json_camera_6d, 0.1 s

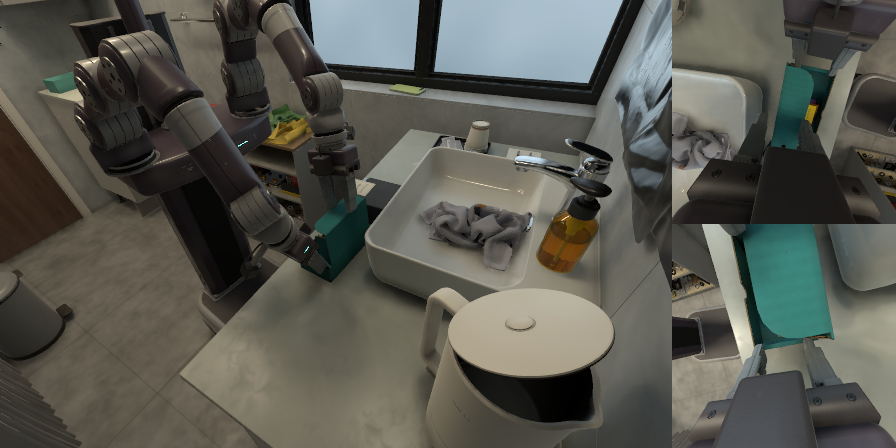R -59 80 694, 31 46 83, 79 35 -50, 54. L 10 -43 679, 16 89 43, -78 -15 61, 45. Base. Camera 559, -7 -76 -64
{"right": {"position": [-0.059, 0.080, 0.694], "rotation": [0.521, -0.814, 0.256, 0.794, 0.352, -0.497], "gripper": 0.054}, "left": {"position": [0.010, -0.043, 0.679], "rotation": [-0.603, 0.434, -0.669, -0.781, -0.149, 0.607], "gripper": 0.045}, "base": [0.000, 0.000, 0.000]}

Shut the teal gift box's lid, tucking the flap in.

{"right": {"position": [-0.059, 0.086, 0.699], "rotation": [0.522, -0.810, 0.268, 0.794, 0.348, -0.498], "gripper": 0.054}, "left": {"position": [-0.002, -0.033, 0.701], "rotation": [-0.603, 0.438, -0.667, -0.787, -0.188, 0.587], "gripper": 0.038}, "base": [0.000, 0.000, 0.000]}
